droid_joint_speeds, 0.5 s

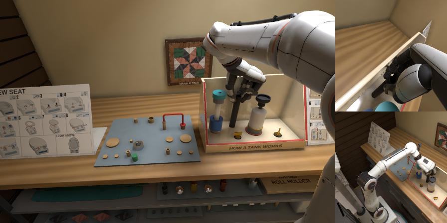R joints -7 1 98 -64 85 65, 600 -68 182, 11 -1 -99, 31 -95 4, 11, tips 21 50 175, 35 81 177, 7 86 177, -14 61 79, -31 60 72. Torso joints 357. Base. Camera -14 215 531, 84 1 -54, -2 -100 -5

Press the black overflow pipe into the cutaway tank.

[0.00, 0.00, 0.04, 0.01, -0.04, 0.05, 1.00, 0.000, 0.000, 0.000, 0.000, 0.000, 0.000, 0.000, 0.000, 0.000, 0.000, 0.000, 0.000, 0.000, 0.000, 0.000, -0.001, 0.000, 0.000, 0.000]
